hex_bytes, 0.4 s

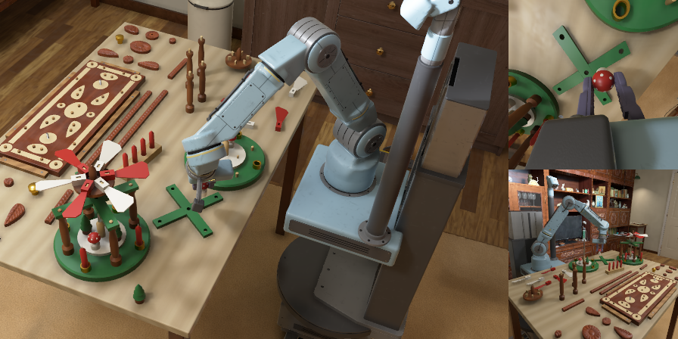R -57 1073 1052, -9 94 33, 97 1 24, 28. Base. Camera 1163, 5 69 72, 100 -8 0

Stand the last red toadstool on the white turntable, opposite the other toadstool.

BC69DC924617802D48FC0800800800
